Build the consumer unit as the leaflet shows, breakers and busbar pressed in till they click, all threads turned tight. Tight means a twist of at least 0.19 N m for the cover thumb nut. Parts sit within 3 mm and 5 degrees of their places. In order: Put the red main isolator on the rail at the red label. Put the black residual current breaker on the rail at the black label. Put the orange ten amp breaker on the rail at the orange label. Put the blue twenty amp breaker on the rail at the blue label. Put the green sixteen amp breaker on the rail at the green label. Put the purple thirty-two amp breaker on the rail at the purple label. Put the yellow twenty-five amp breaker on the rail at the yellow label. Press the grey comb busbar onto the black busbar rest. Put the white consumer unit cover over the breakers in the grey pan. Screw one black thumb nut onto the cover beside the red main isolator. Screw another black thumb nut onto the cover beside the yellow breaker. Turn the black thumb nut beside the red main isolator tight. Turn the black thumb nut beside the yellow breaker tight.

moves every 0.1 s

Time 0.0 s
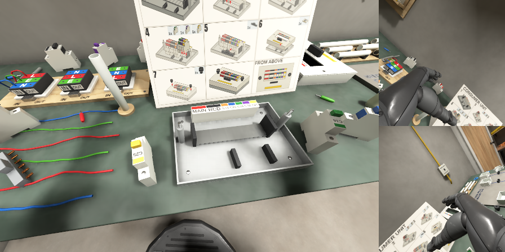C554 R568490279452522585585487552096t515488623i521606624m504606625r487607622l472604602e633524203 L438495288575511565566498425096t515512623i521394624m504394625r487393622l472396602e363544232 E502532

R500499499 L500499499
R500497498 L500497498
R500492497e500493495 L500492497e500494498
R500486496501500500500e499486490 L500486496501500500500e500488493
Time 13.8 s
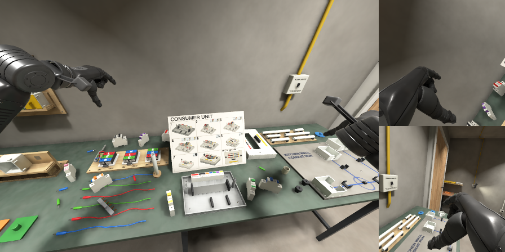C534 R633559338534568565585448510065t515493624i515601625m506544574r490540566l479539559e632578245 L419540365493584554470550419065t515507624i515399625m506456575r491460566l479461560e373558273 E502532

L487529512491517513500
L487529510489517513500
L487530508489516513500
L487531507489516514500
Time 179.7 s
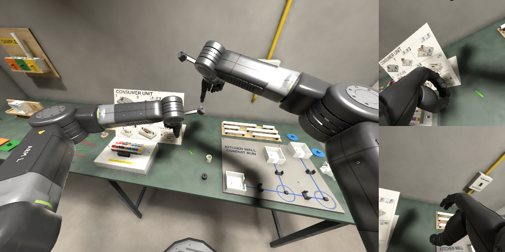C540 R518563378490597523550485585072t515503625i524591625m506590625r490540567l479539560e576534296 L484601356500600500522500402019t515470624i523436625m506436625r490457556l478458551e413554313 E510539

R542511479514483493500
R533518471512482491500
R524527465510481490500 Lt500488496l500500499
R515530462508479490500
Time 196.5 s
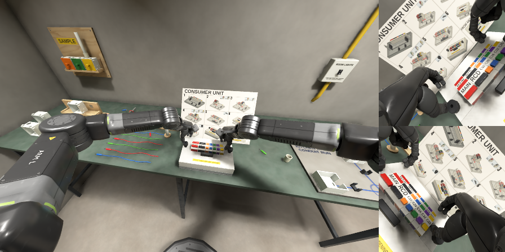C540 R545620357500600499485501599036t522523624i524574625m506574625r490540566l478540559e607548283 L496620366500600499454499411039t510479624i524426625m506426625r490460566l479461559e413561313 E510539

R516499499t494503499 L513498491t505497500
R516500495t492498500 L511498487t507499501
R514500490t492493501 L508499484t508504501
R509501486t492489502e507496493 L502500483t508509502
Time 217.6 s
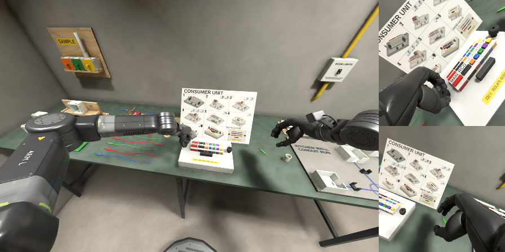C540 R584587332468594514518491598031t515524624i523570625m506570625r490540565l479539560e635552233 L493620357498600499444499417017t519470624i524438625m506439624r491460560l479461555e406558311 E510539

L500499499500541499500
L500499499500539499500t494479492i498511496r499499498l500499498
L500499499500539500500
L500498499500539500500t491480493r500499498l500499498e508520503
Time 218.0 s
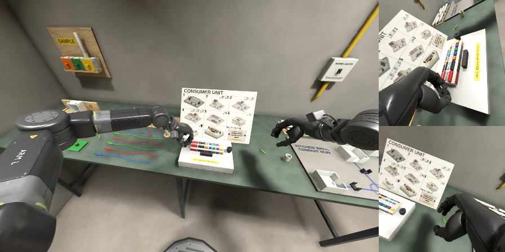C540 R584587332468594514518491598031t515524624i523570625m506570625r490540565l479539560e635552233 L493620357499600499413499451015t522469624i524439625m505439624r490460558l479459553e405556310 E510539

L500498499500530499500
Lt487480493r500499499
hold
Lt485480492i499509497m501507497r499498499
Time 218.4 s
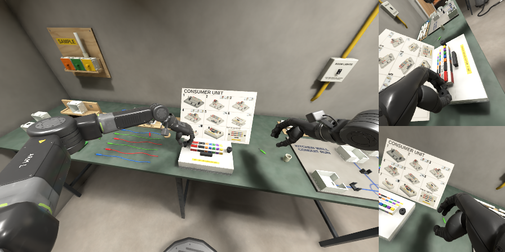C540 R584587332468594515518491598031t515524624i523570625m506570625r490540565l479539560e635552233 L493620357500600500402500481014t524468624i524439624m505439624r490458556l478459552e406562311 E510539

hold
Lt493488496i499506498m501505498r500499500
Lt498497500i499501500m500502500r500501500
Lt501501500i500497501m499501500
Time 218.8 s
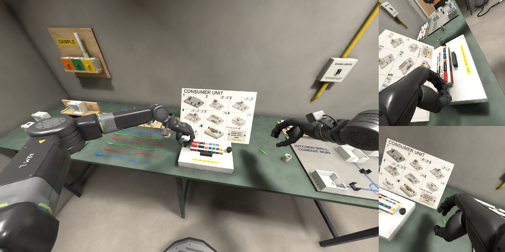C540 R584587332468594515518491598031t515524624i523570625m506570625r490540565l479539560e635552233 L493620357500600500402500481015t523469624i524441624m506438625r490458556l478459551e406562311 E510539

L498499502500499501500t500501500i500497500m499500499r500501500
Lt499501499i500497500m499498499
Lt499502500i500497500
Lt498504500i500496500m500496500
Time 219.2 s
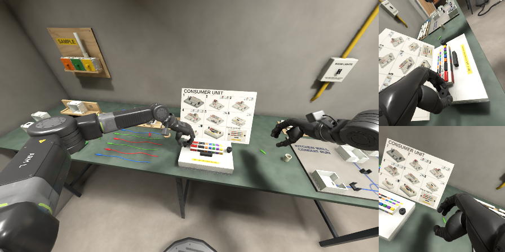C540 R584587332468594514518491598031t515524624i523570625m506570625r490540565l479539560e635552233 L493620357500600499402499480021t525472624i524436625m505436624r490459556l478459551e406561311 E510539

Lt498504500
hold
Lt497501501i500498501m501498501r500501502l500501501
Lt495501501i500497501m501498501r500501506l500502505
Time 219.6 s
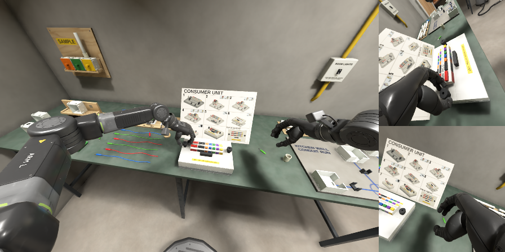C540 R584587332468594514518491598031t515524624i523570625m506570625r490540565l479539560e635552233 L493620357499600500402499480027t523475624i524433625m505433624r490459557l478459552e406561311 E510539

Lt494501501m501498501r500500505
L499499498t495500500r500500503
Li500499500m500499500r500500502l501500502
Lr500500502
Li500499500r500500502l501500502
Lr500500502
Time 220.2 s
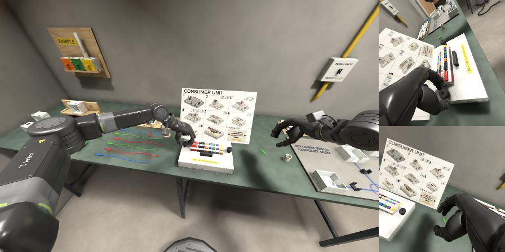C540 R584587332468594514518491598031t515524624i523570625m506570625r490540565l479539560e635552233 L493620357499600500402499480030t516476624i523431625m506431625r490460564l479461558e406561311 E510539

Ll500500501
R499499499 L499499499500489500500i501499500
L499499499501474500500i501498500
L499498498501464500500e490493495
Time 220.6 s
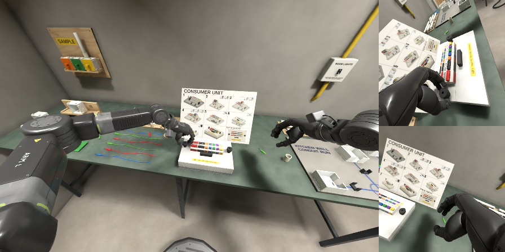C540 R584587332468594514518491598031t515524624i523570625m506570625r490540565l479539560e635552233 L493620357499600500406499466030t516476624i524431625m506431625r490460565l479461559e405560310 E510539

L500498498501461499500i500499500
L500499499500460499500
L500499500500457500500i500501500r500500501
L500499500500453500500t499501500l500500501
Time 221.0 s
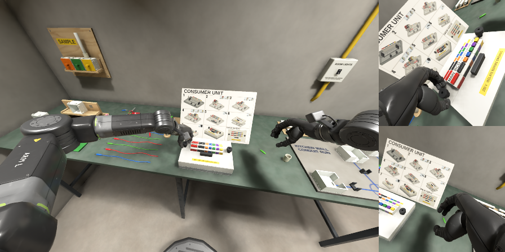C540 R584588332468594514518491598031t515524624i523570625m506570625r490540565l479539560e635552233 L493620357499600499437499423030t516476624i524430625m506431625r490460565l479461559e405560310 E510539

L499498501501449500500
L499498500501448500500e532506514
L499499500501447500500m500499500
L499499500500447500500
